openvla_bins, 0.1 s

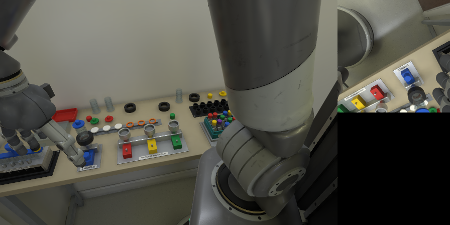R -289 91 460, 4 77 63, -92 -23 33, 140, tips 0 -84 176, 30 79 178, 0 79 178, -30 79 178. Base. Camera 554, -4 -78 -62

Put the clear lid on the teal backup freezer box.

113 118 142 128 120 122 226 128 128 128 128 128 128 128 128 128 128 128 128 128 128 128
